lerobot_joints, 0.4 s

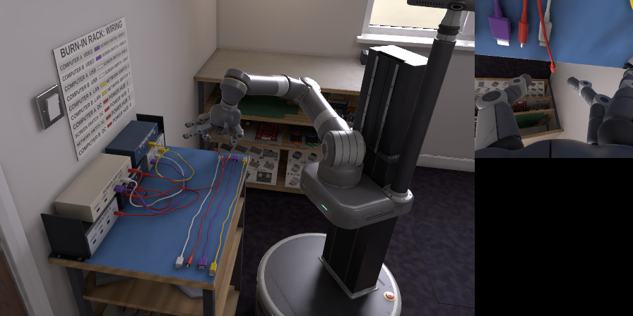R joints 107 86 114 127 -147 139 -13, 364 -359 45, 9 -35 -93, 91 -35 22, 69, tips 0 -56 176, 30 124 157, 0 37 178, -30 124 157. Torso joints 531. Base. Camera 811 855 756, -34 -78 -52, -92 38 3
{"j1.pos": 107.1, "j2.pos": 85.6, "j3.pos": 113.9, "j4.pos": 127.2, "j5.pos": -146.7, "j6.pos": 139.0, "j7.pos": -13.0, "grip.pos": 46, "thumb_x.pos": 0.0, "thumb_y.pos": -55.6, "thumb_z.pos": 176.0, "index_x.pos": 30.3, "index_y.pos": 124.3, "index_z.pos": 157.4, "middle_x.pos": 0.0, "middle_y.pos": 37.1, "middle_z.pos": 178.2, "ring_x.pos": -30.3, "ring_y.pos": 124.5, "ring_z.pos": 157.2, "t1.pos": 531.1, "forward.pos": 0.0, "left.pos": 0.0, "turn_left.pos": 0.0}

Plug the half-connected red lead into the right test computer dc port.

{"j1.pos": 109.0, "j2.pos": 86.1, "j3.pos": 112.4, "j4.pos": 134.6, "j5.pos": -152.0, "j6.pos": 135.4, "j7.pos": -9.5, "grip.pos": 26, "thumb_x.pos": 0.0, "thumb_y.pos": -37.7, "thumb_z.pos": 176.0, "index_x.pos": 30.3, "index_y.pos": 123.9, "index_z.pos": 157.4, "middle_x.pos": 0.0, "middle_y.pos": 24.9, "middle_z.pos": 178.2, "ring_x.pos": -30.3, "ring_y.pos": 124.9, "ring_z.pos": 156.6, "t1.pos": 531.1, "forward.pos": 0.2, "left.pos": 0.0, "turn_left.pos": 0.0}
